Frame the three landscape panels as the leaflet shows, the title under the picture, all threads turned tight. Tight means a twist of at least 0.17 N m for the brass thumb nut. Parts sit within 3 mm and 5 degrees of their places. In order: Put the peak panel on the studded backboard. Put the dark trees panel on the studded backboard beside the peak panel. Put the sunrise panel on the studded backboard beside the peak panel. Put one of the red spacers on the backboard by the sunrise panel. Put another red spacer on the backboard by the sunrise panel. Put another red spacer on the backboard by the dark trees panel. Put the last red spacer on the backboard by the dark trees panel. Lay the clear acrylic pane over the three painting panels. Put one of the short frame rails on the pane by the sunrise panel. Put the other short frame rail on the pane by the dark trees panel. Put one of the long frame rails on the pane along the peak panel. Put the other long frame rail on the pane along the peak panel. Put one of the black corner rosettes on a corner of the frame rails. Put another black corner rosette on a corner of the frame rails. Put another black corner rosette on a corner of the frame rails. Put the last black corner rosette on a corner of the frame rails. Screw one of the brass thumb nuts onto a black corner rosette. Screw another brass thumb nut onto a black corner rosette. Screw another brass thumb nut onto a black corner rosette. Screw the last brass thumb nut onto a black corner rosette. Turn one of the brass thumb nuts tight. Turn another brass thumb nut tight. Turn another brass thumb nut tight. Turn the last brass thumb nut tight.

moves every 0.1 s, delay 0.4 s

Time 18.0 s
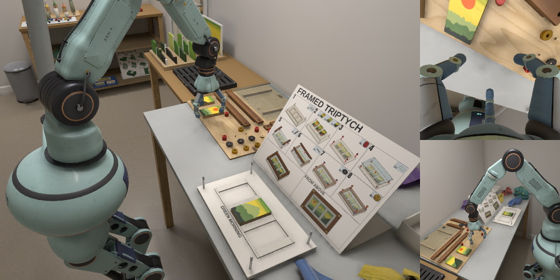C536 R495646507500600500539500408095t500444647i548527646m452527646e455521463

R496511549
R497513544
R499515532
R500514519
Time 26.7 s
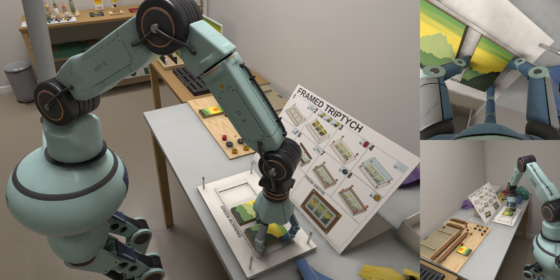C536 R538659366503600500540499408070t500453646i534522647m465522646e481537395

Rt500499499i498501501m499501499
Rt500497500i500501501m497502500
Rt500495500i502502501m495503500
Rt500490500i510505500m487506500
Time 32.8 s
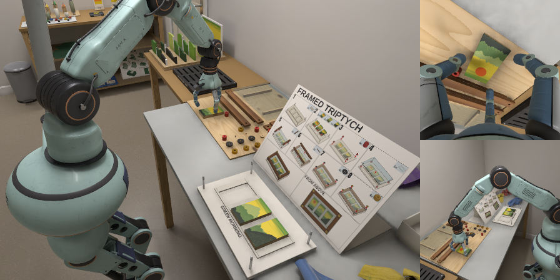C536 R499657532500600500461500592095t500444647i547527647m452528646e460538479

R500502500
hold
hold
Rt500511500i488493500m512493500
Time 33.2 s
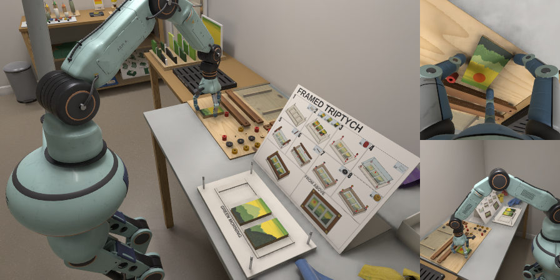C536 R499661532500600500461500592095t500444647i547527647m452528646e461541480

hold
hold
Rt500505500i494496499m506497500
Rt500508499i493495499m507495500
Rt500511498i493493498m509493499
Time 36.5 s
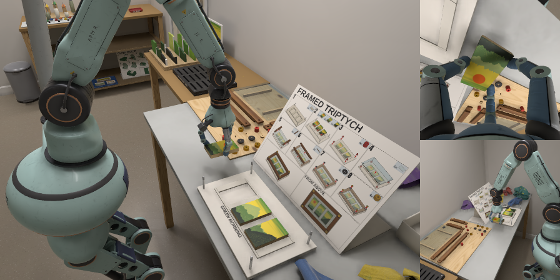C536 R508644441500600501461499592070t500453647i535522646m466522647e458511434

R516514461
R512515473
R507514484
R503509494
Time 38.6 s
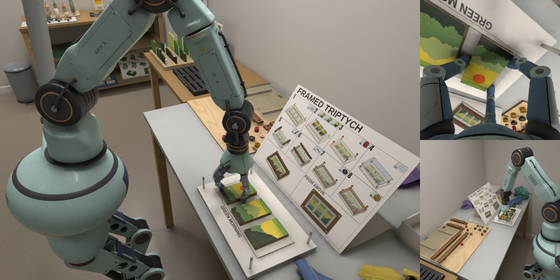C536 R519659408502600500460501592070t500453647i535522646m466522647e474523418

Rt500502500i501499500m500499500
Rt500499500i500501500m500500501
Rt500496500i502502500m498501501
Rt500495500i505503500m496502501
Rt500491500i513506500m488506500
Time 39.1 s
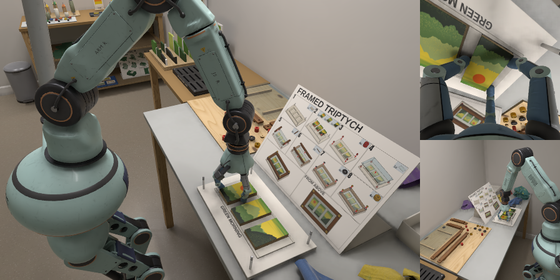C536 R519659408502600500460501592072t500452647i535522647m463523646e474523418

Rt500496499i516507500m486506499
Rt500500499i515506500m487505499
R500501500i511504500m495501499
R499495500500500500500t500501500i508503500m501499500
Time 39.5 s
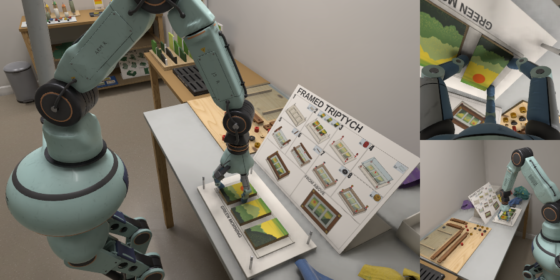C536 R519659408502600500460501592076t500449647i536523646m463524647e474523418

R499489500500500501500i505502500m503498500
R500488500i497499500
R501491500i494497500m502499500
R500495500i494497500
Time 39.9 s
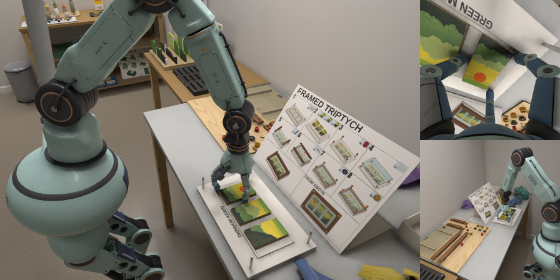C536 R519659408502600500460501592098t500445646i550529646m449529646e474523418

R500497500
hold
hold
hold
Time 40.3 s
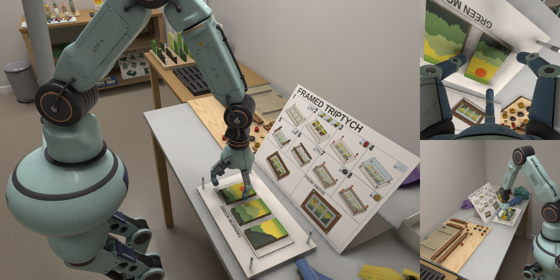C536 R519655408501600500460500592097t500446646i551529646m452527646e471521418

R496497508500501500500t500509500i489494500m511494500
R491494517500503500500
R487494528500506500500t500509500i489494500m511494500
R485495536500508500500t500511500i490494500m510494500
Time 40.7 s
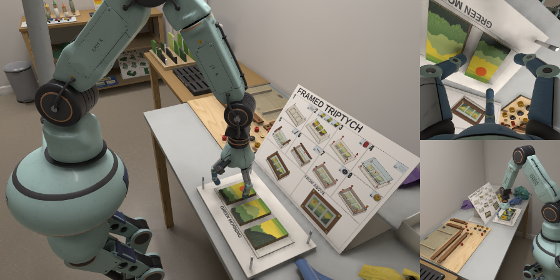C536 R519654408501600500460500592094t500446646i548527646m452527646e471520418

R485496541500509500500t500511500i490494500m510494500
R487497543500509500500t500512500i490495500m510494500
R490499544501509501500t500512500i490495500m510494500
R493500544501510501500i494497500m503499500
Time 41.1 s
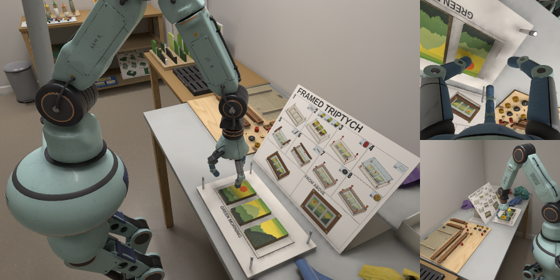C536 R515652418501600500467501594070t500456646i537521646m464521646e468517422

R495501544501510500500t500506499i492495498m508496498
R496501545501510500500t500504500i497498500m504498500
R499501544501509500500t500506498i493496497m508495497
R502502545500509500500t500515494i483490492m517490492
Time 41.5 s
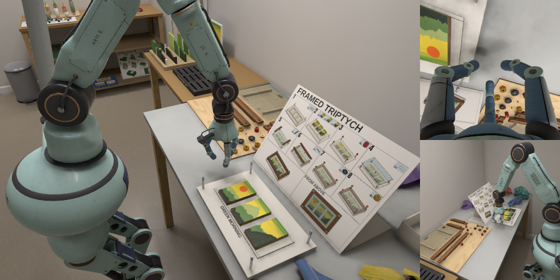C536 R509651437501600500480500598042t500471646i525515646m475514647e464515431

R504503544500510500500t500502499i497498499m503498499
R506505543501510501500t500505499i494496498m507496498
R507505538501508500500t500492504i510506505m490506505
R508506532501507500500
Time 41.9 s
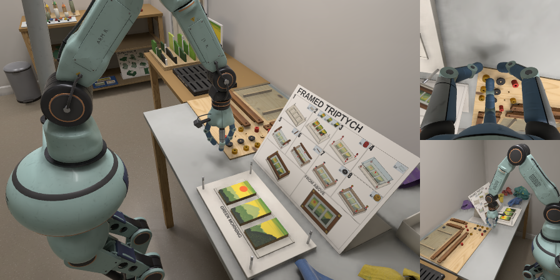C536 R508652456501600500495500600027t500478645i518511644m482510645e463516440

R506506522501504500500
R505506514501502500500
R503504507
R501503501t500499500
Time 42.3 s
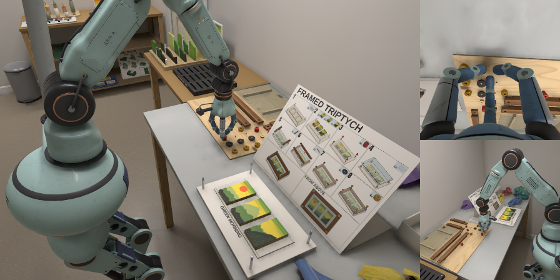C536 R511654474500600500508500600021t500480645i515509644m485509644e465521449

hold
hold
R500500500
hold
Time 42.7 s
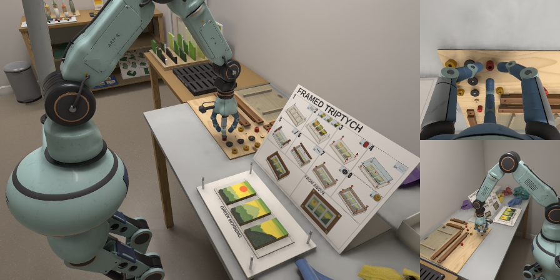C536 R513656480500600500511500599032t500477646i521512646m480512646e467525453

hold
R500504500
R500509500
R500512500
R500511500
R500509500
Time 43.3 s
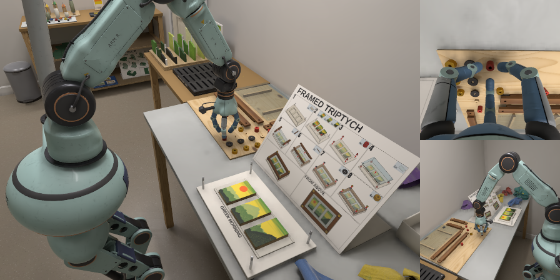C536 R513656479500600501511499599032t500476646i521512646m480512646e467525453

R500505500
hold
hold
hold
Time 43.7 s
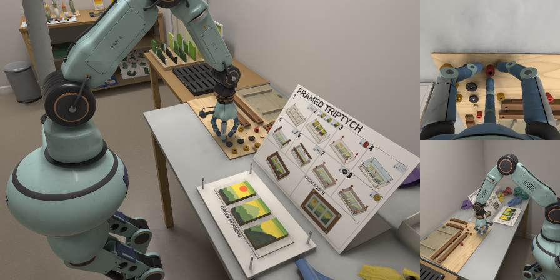C536 R513661479500600500511500599032t500476646i521512646m480512646e470527454

Rt500505500i497498500m504498500
hold
Ri497498500m504498500
Rt500505500i497498500m504498500
Ri497498500m504498500
Rt500504500i496498500m504497500
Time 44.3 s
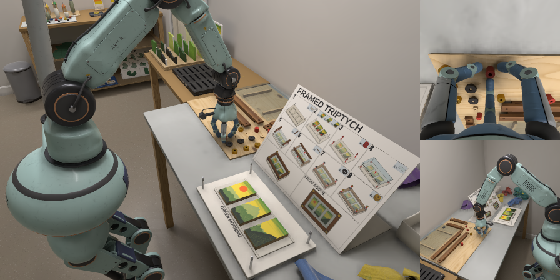C536 R513662479500600501511499599031t500477646i520512646m480512646e470528454

Rt500505500i496498500m504497500
Ri496498500m504497500
Rt500499500i499499500m499500500
Rt500503498i496498498m505497497
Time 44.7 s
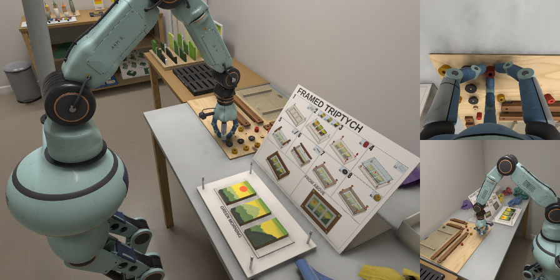C536 R513662479500600501511499599020t500483646i516509646m485509646e470528454

Rt500507497i492495496m509495495
Rt500508496i491495495m510494494
R500494500t500506497i493496496m508495496
R500484499
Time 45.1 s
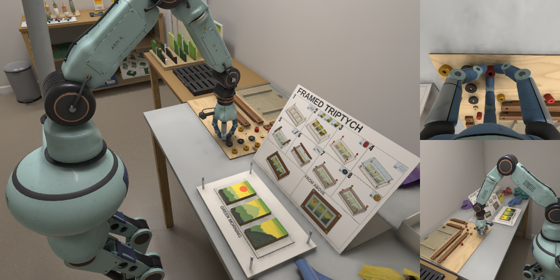C536 R513662479500600501511499599016t500485647i514508647m486508647e470528454

R503474492
R508468479499500500500
R513469467
R516476459
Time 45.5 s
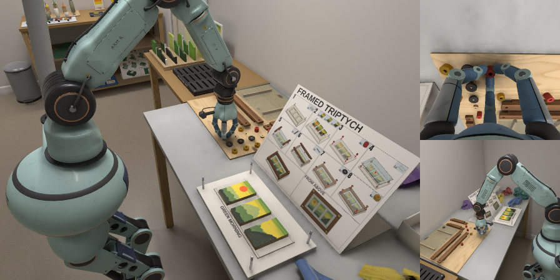C536 R513660479500600501511499599013t500486646i513508646m488507646e470528454

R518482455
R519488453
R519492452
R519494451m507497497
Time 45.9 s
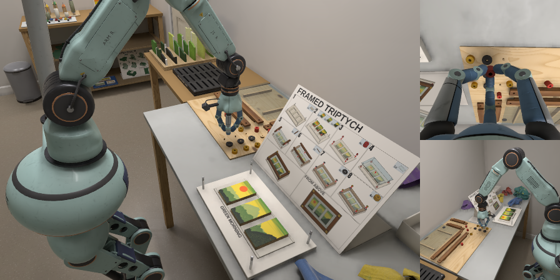C536 R517647469500600500511500599013t500486646i513508646m488507646e465520447

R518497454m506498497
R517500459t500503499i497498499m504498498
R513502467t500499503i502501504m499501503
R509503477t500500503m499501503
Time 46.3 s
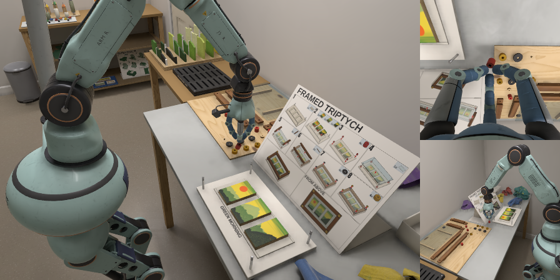C536 R525642448500600500511500599004t500490644i509505644m492504644e466517437

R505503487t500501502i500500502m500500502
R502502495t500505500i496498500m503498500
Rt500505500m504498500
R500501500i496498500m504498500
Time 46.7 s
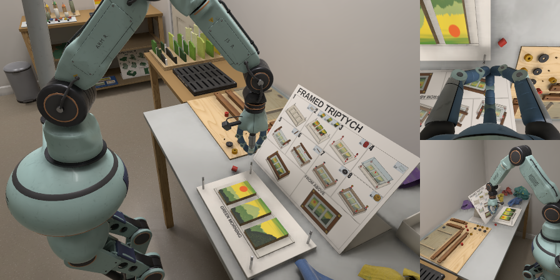C536 R532642431500600500511500599003t500491646i509505645m493504645e469519429

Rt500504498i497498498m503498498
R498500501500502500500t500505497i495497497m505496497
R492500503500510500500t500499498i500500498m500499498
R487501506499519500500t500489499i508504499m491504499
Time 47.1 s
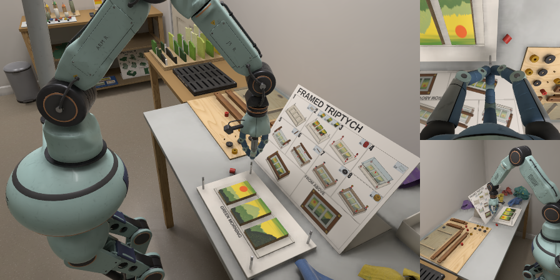C536 R533643429500600500511500599000t500493648i508505647m493505647e470520428

R484502507499530500500t500488500i512507500m487507500
R484503507499538500500t500486500i512507500m488507500
R484505506498540500500
R485507506498541500500i503502500
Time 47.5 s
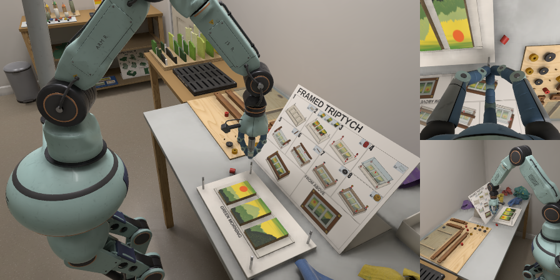C536 R530643430500600499521500598001t500492647i508505646m493504647e470519428

R486508506499542500500
R487510505498541499500
R488512505498542499500
R490513504498541499500
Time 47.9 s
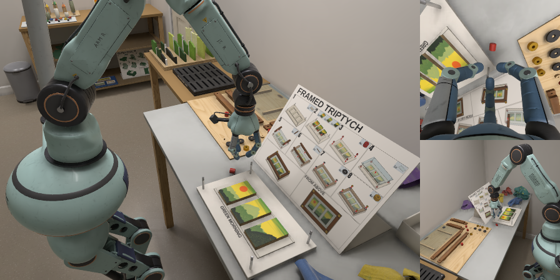C536 R523645433499600497570502571029t500477646i520511646m481511646e467517430

R492515503498541498500
R494516503498539498500
R496515502499530499500
R498514501499520499500
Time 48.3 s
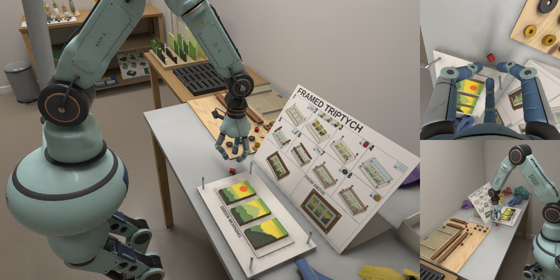C536 R518650435498600495599502515031t500476646i520512646m480512646e467518432

R499509500499510499500
R500503500500503500500
R500501500
hold
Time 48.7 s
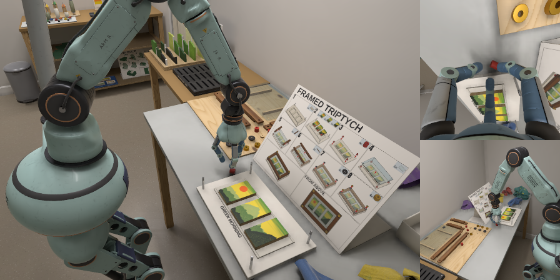C536 R515656436497600494594500465031t500476646i520512646m480512646e470521434

hold
hold
R500505500
R500509500
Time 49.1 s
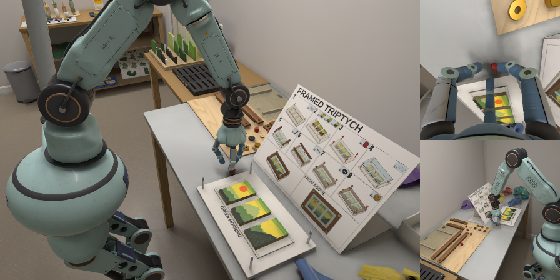C536 R515658436497600494591500460031t500476646i520512646m480512646e472522434

R501510500
R501508500
R500508500
R500507500
R500504500
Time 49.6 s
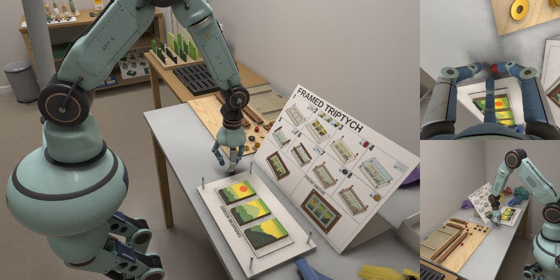C536 R515660436497600494592500460031t500476646i520512646m480512646e473523434

hold
hold
Ri498498500m502498500
hold
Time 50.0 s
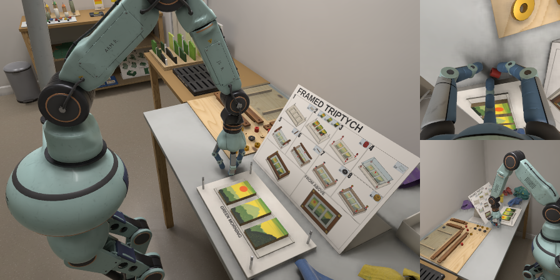C536 R515664436497600494592500460031t500476646i520512646m480512646e475526434

Ri498498500m503499500
Ri497499500m503499500
Ri497499500
Rm502498500
Ri497498500m502498500
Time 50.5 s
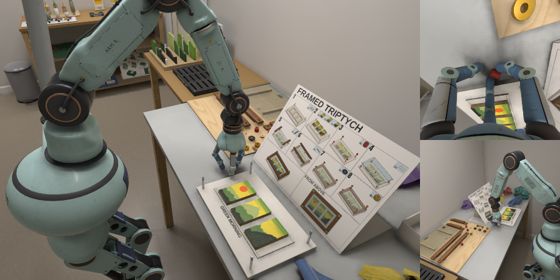C536 R515664436497600494592500460028t500476646i518510646m482510646e475526434

Rm503498500
hold
Ri497499500m503500500
Rm504500500
Ri497500500m504501500
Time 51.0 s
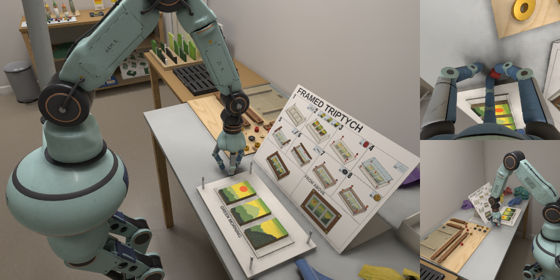C536 R515664436497600494592500460024t500476646i516509646m484509647e475526434

R500499500m504501500
R500489501500497500500i496500500m504501500
R500478504500492500500i496500500
R500475512500478500500
R501476521499464500500
R502481526499459501500
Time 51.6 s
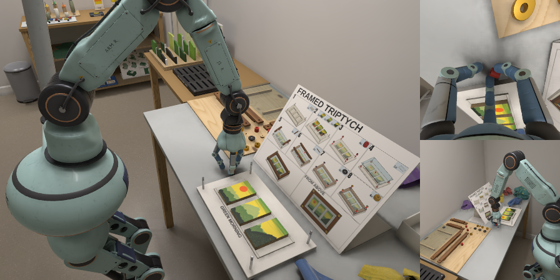C536 R515664436497600494592500460023t500476646i515508648m486508648e475526434

R502485529499458501500
R502488531499457501500
R501490532500458502500
R502492533500458502500
